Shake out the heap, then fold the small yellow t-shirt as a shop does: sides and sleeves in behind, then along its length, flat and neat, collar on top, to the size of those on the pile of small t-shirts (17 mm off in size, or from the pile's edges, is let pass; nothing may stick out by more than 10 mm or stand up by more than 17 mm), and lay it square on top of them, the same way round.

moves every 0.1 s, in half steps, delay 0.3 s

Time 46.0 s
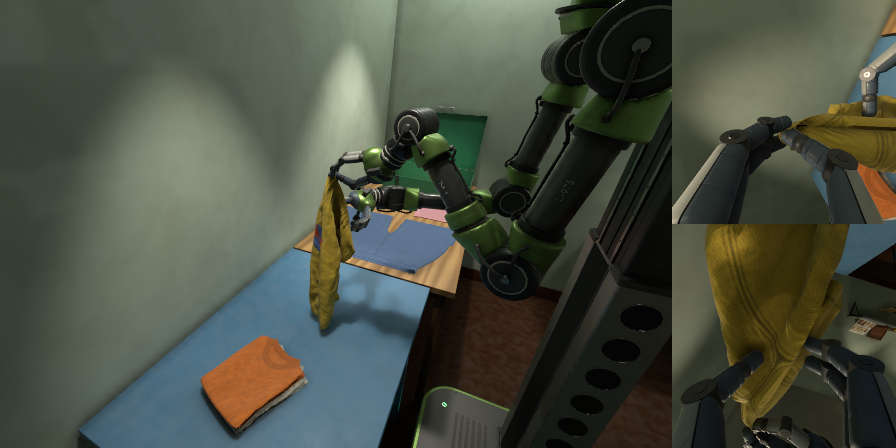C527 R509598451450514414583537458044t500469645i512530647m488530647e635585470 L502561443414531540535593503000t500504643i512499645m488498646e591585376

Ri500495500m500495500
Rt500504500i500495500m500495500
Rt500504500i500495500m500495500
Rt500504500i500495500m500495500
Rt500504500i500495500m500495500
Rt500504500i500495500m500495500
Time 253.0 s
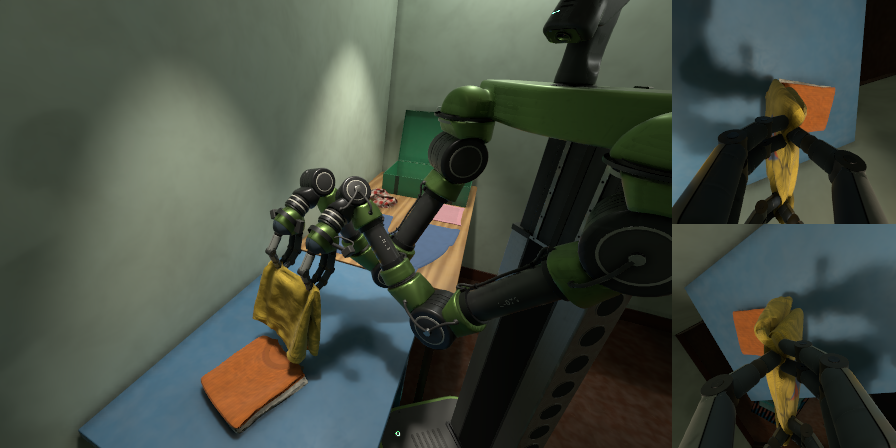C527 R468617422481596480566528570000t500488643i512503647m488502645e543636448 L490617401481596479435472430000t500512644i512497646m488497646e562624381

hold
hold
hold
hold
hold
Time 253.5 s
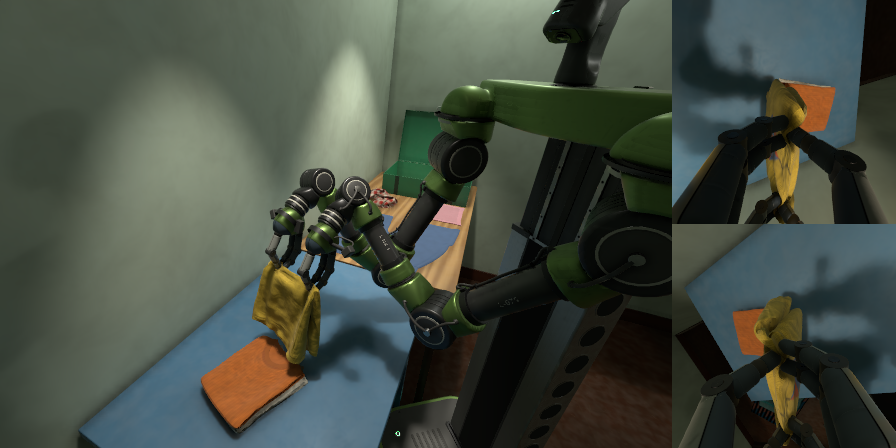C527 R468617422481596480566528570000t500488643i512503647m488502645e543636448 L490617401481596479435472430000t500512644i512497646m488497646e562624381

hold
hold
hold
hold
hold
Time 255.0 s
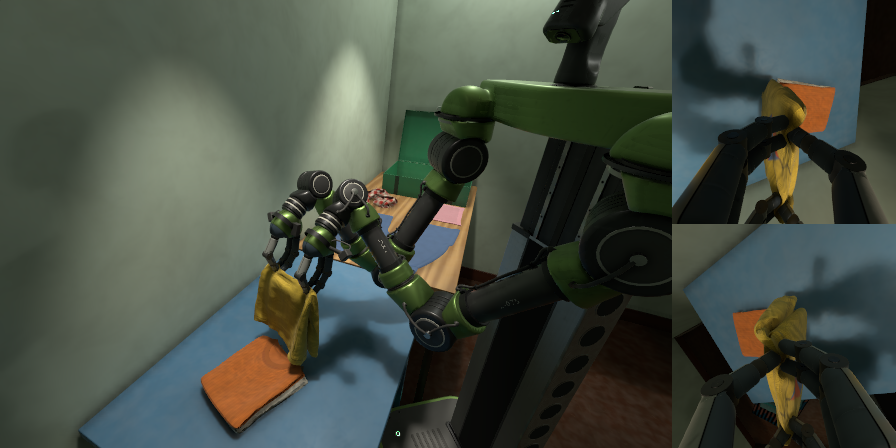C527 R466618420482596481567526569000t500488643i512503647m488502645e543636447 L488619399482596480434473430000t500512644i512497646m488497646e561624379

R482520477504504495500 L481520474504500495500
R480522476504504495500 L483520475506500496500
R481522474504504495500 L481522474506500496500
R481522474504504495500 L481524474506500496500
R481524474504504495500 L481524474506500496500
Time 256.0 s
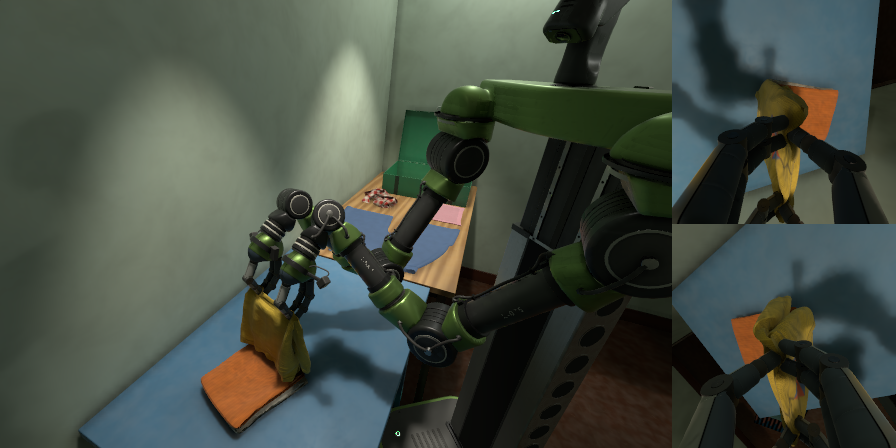C527 R456629409488598488573517566000t500489643i512503647m488502646e540634441 L479629388488598487433483428000t500512644i512497646m488497646e558626371

R474536469507504494500 L474534469507500494500
R474538469507504494500 L475536467507498494500
R474538469507502494500 L475538467507500494500
R474538469507502494500 L475538467507500494500
R474538469507502494500 L474538469507500494500
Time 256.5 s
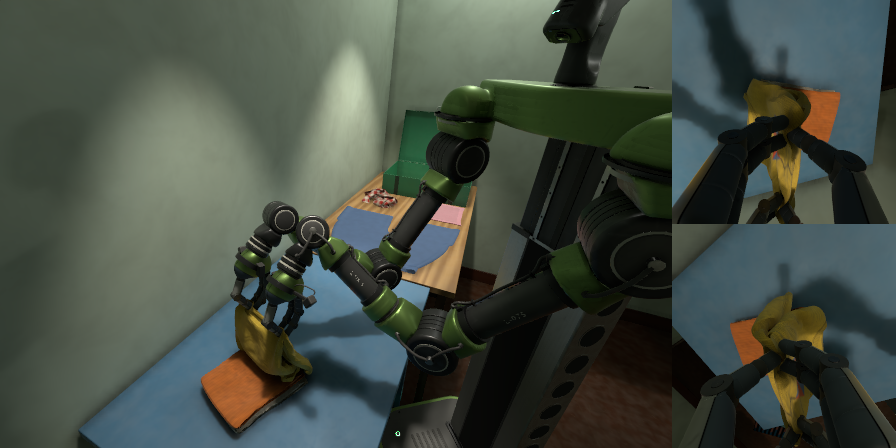C527 R451636403492599493576510564000t500489643i512503647m488502646e537632437 L473636382493599492432489428000t500512644i512497646m488497646e556626367

R474538469506502492500 L474538469510498493500
R473536468506500492500 L473538468510500493500
R473538468508498492500 L473538466510500493500
R473538466507498494500 L473538466508500492500
R475538467508496492500 L475538467508500492500
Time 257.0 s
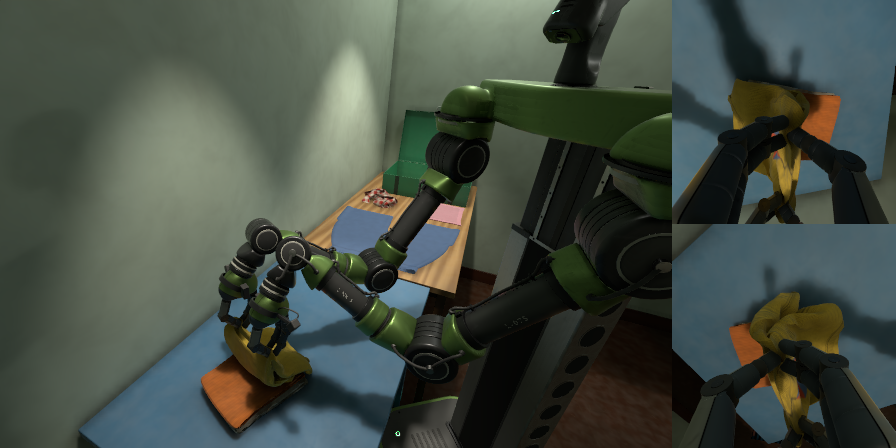C527 R444645396498600498577503563000t500489643i512503647m488502646e533629433 L467645376498600497432497427000t500512644i512497646m488497646e554626362

R474536469508498492500 L474538469508500492500
R476534474508498492500 L477534472509500495500
R480532476507498494500 L478532475509500495500
R483528479506496496500 L482530477507500494500
R485526480506494496500 L485526480506500496500
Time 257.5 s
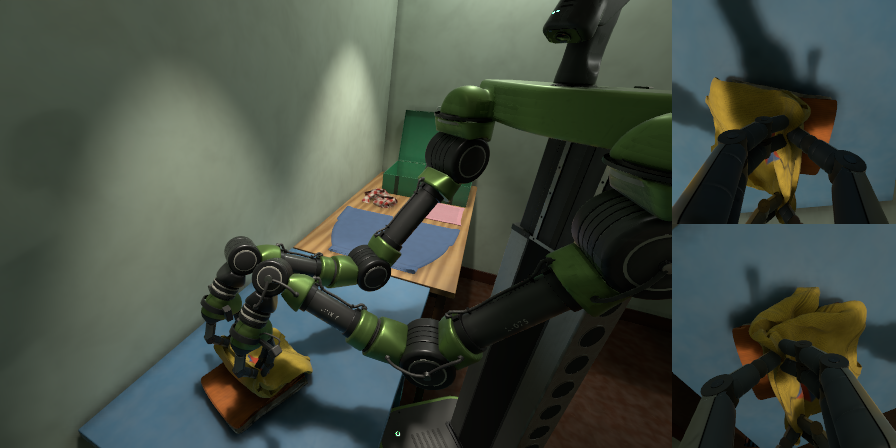C527 R438654389505600504576494564000t500489643i512503647m488502646e526623429 L460654369505600504432506427000t500512644i512497646m488497646e550624358

R486524483504494495500 L487524481503500497500
R486522483503494497500 L488522482503498497500
R487522485503494497500 L489522484503500497500
R489520486503494497500 L490520487505500498500
R492518488503494497500 L492518488505500498500
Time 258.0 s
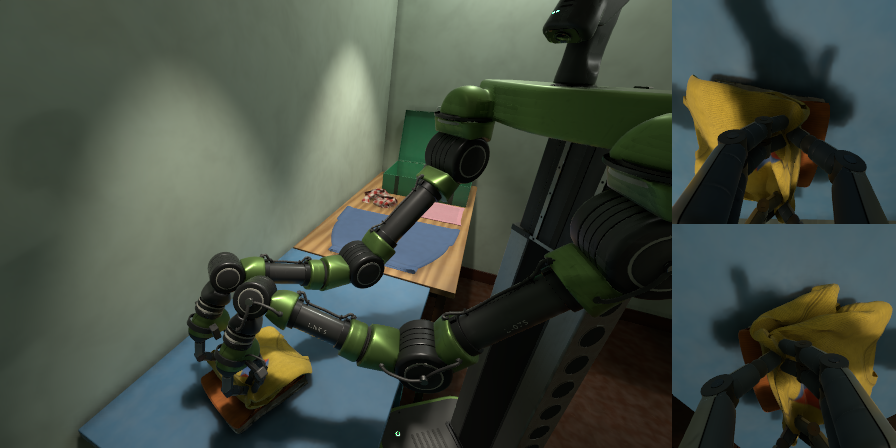C527 R434661385509599509574487566000t500489643i512503647m488502646e521617424 L456661364509599509432512428000t500512644i512497646m488497646e546622355

R496514489502496496500 L493516490503500497500
R498510495501496498500 L496510494
L499504497501500498500
R502500501 L503500499
hold
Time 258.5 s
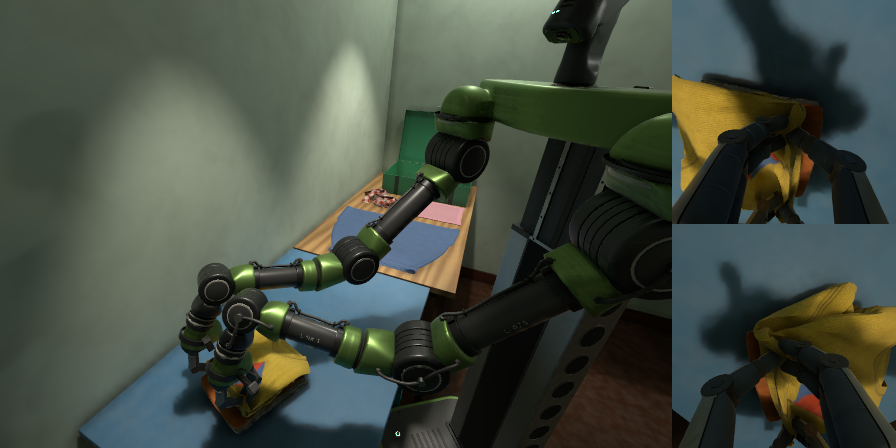C527 R431666382512599512570483569000t500489643i512503647m488502646e517612422 L453666361511599512433516428000t500512644i512497646m488497646e544620353

hold
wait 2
R505486504498500504500 L505486502497500503500
R509472509495500507500 L509474509493500506500
R513460515492502508500 L514462513491500509500
R515456515490502509500 L516458514491498509500
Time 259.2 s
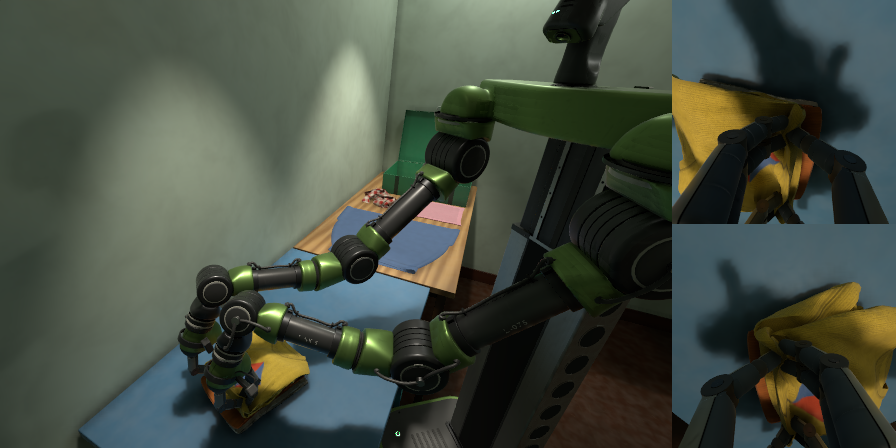C527 R431666382512599512570483570000t500489643i512503647m488502646e516612422 L453666361512598513433517428000t500512644i512497646m488497646e543620353

R513456515490500509500 L514456513491498509500
R512458512490500509500 L514456513490500509500
R512456512491500509500 L512456512490500509500
R514454513492498508500 L514454513490500509500
R514450513491498509500 L514452513490500507500
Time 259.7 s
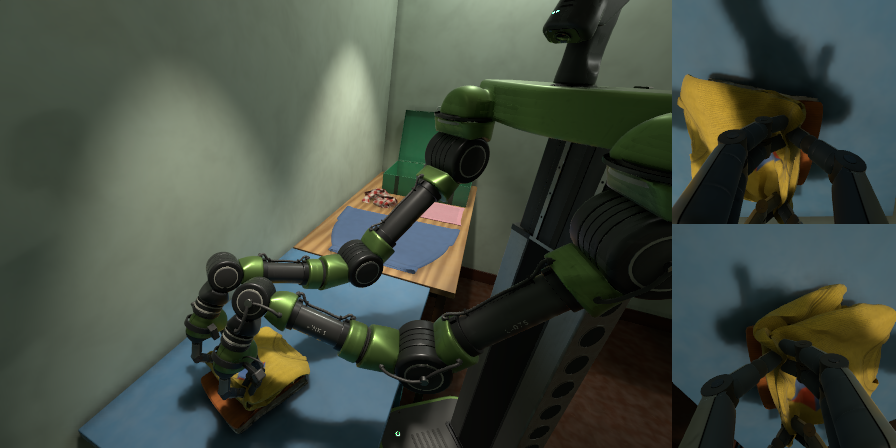C527 R433659384506600506571491570000t500489643i512503647m488502646e521618425 L455659363506600507432509427000t500512644i512497646m488497646e547622355

R514450513490496507500 L516450514490500507500
R512448512491498509500 L514448513490500507500
R512448512492498508500 L513448510490500509500
R510448511491498509500 L511448509490500509500
R511448509490496509500 L510448507491500509500
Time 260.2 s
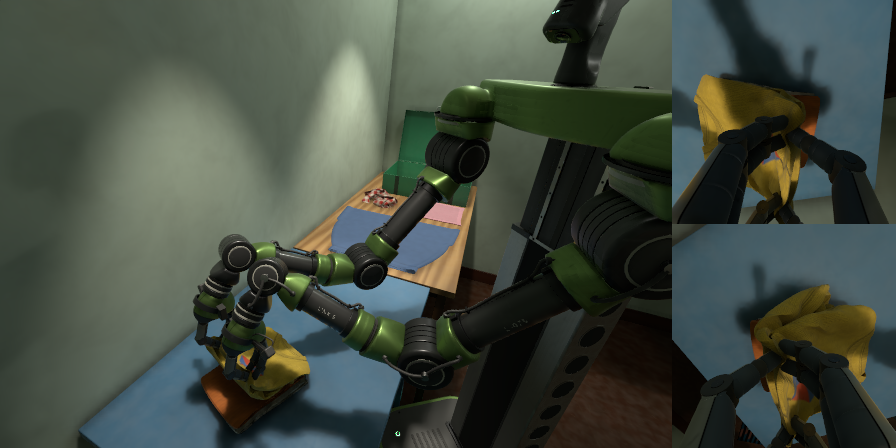C527 R435649386499600499570501571000t500489643i512503647m488502646e525622428 L458649366500600500432499427000t500512644i512497646m488497646e549623358

R510448507492496508500 L508448506492500508500
R508446506493498506500 L507446505493500506500
R507444505493500506500 L505444502493502506500
R505442504493500506500 L505442502493502506500
R505444504495498507500 L505444502493502506500
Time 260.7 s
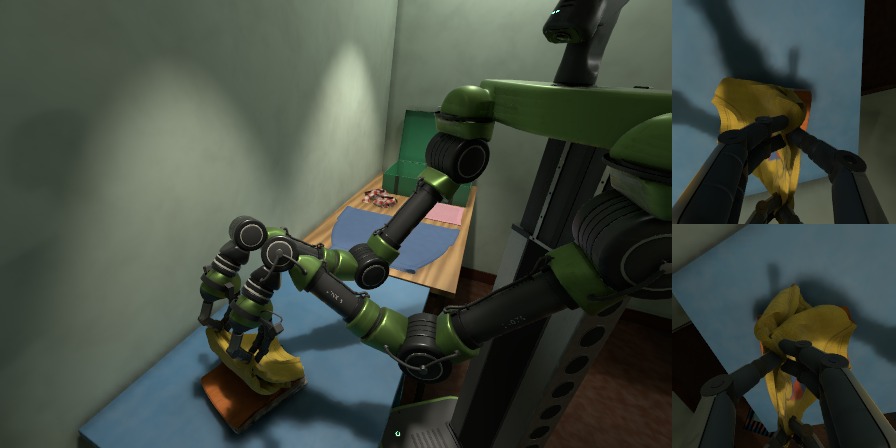C527 R437638389493599492568511573000t500489643i512503647m488502645e526624431 L459638368493599493432490427000t500512644i512497646m488497646e549623361

R505446502495498507500 L505446502493502506500
R505452502495498507500 L504452502495502507500
R505458502493500506500 L504458500495502507500
R505466504496504505500 L501466498496506505500
R503472503497506503500 L497472497497512503500
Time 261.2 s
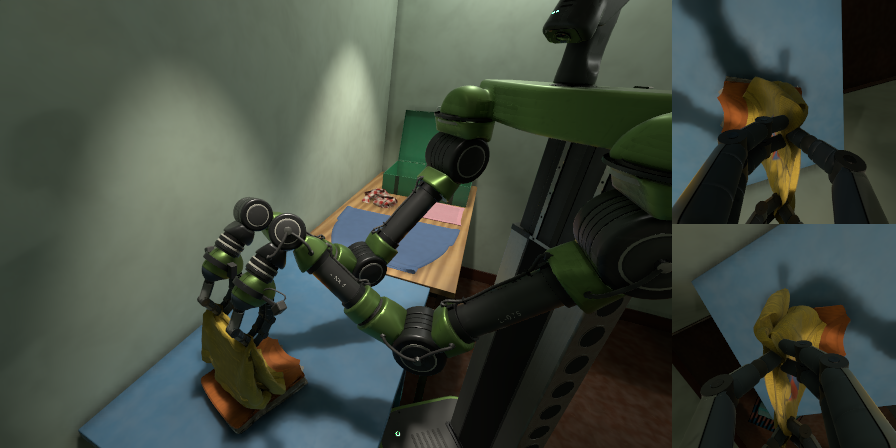C527 R438626390488599488567517573000t500489643i512503647m488502645e524622431 L460626368489599488432483429000t500512644i512497646m488497646e547620363

R501476503499508502500 L490476493497518503500
R499476502499510502500 L485478489498520504500
R499478502500510504500 L481480487498520504500
R498482504498510504500 L480482487498520504500
R497486503498510504500 L477486488498520504500
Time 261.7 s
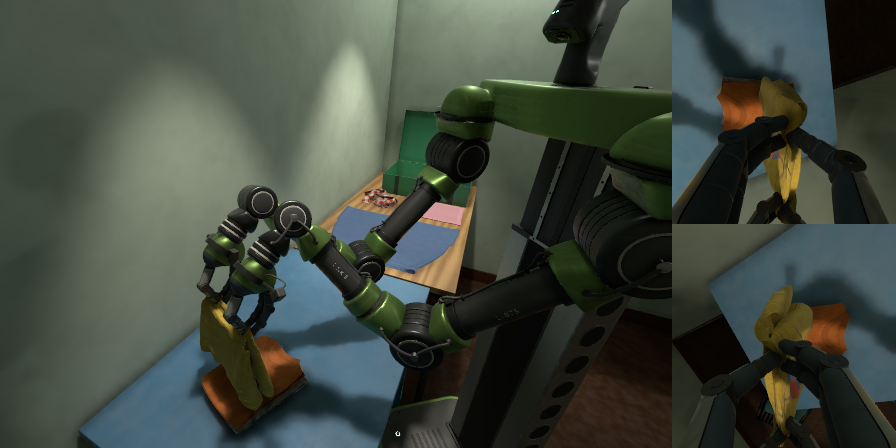C527 R438618390485598485568521570000t500489643i512503647m488502645e523621431 L459618368484598485428479434000t500512644i512497646m488497646e546619364

R497490503499510502500 L477488488498520504500
R496494500501510503500 L479494488499518502500
R496496500501510503500 L479496488500518500500
R496498500501508503500 L480498491500518500500
R495498502500508500500 L478498490500518500500
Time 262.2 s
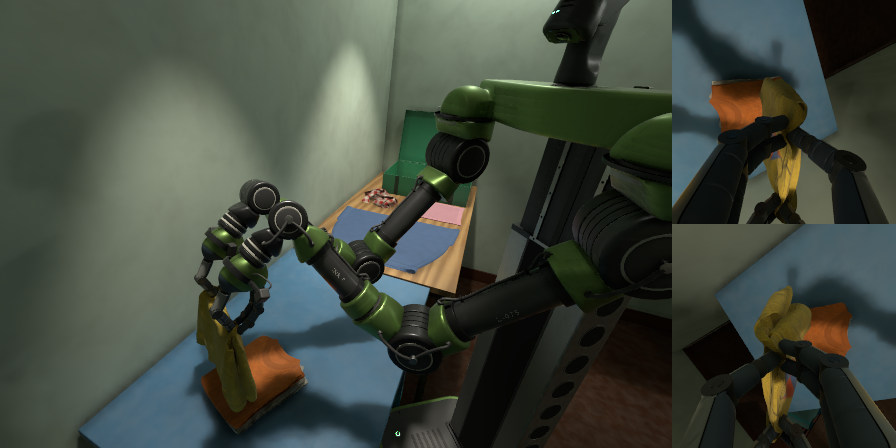C527 R437615391482597485572523565000t500489643i512503647m488502645e523621431 L454615366480597487420476445000t500512644i512497646m488497646e544618362

R495498502502508501500 L477500492499516502500
R493498501502510501500 L477498492502516501500
R494498499502510501500 L477498492502516501500
R492498499500508500500 L480498491502516501500
L485498494499512502500
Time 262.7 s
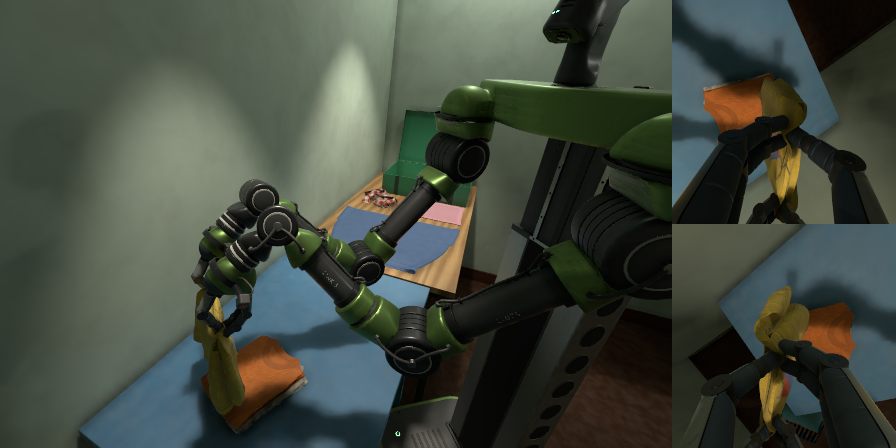C527 R435615392480597487577524559000t500489643i512503647m488502646e523621430 L448615364479597489412476458000t500512644i512497646m488497646e542617359

hold
hold
hold
hold
hold
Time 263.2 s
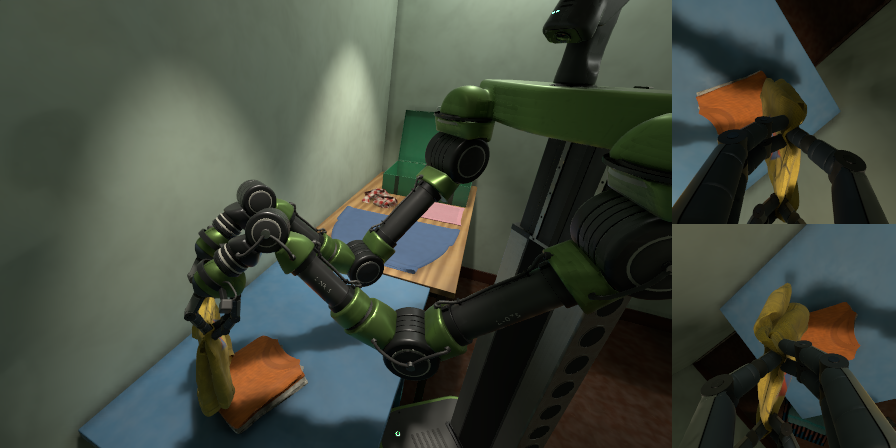C527 R433615391479597489580523556000t500489643i512503647m488502646e522620429 L444615362477597492409476467000t500511644i512497646m488497646e541616357

hold
hold
hold
hold
hold
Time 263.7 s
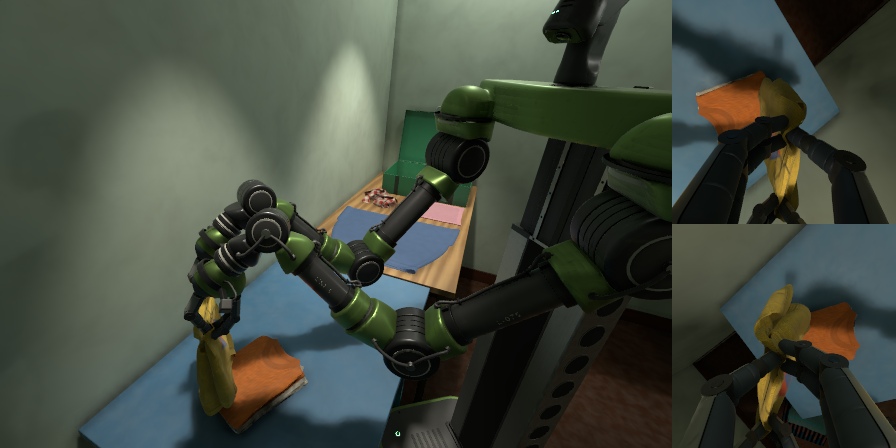C527 R433615391479597489580524556000t500489643i512503647m488502646e522620429 L444615362477597492409476467000t500511644i512497646m488497646e541616357

hold
hold
hold
B500500498
B498500491
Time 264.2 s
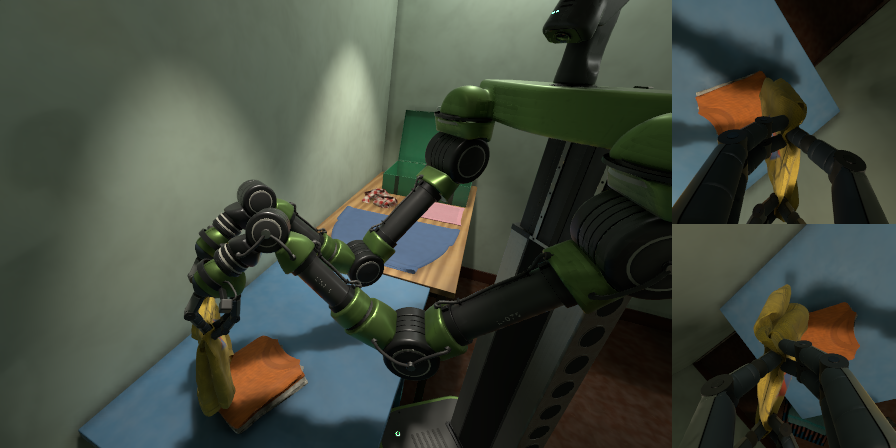C527 R433615391479597489580524556000t500489643i512503647m488502646e522620429 L444615362477597492409476467000t500511644i512497646m488497646e541616357

B496499478
B494499465
B492499453
B489499443
B487499434
